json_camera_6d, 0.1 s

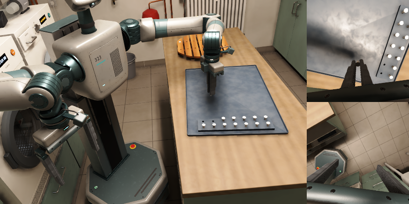R -221 178 719, 12 79 61, -56 56 -61, 128. L 276 -53 1168, 13 79 60, 30 54 -78, 14. Base. Camera 791, -12 -79 -60
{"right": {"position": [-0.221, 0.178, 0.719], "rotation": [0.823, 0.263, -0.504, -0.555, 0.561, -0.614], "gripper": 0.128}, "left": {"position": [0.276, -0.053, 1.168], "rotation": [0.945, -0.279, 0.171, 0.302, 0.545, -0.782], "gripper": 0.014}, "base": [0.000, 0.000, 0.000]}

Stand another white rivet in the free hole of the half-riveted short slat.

{"right": {"position": [-0.221, 0.178, 0.719], "rotation": [0.823, 0.262, -0.505, -0.556, 0.559, -0.615], "gripper": 0.128}, "left": {"position": [0.283, -0.096, 1.224], "rotation": [0.945, -0.278, 0.172, 0.303, 0.550, -0.778], "gripper": 0.000}, "base": [0.000, 0.000, 0.000]}
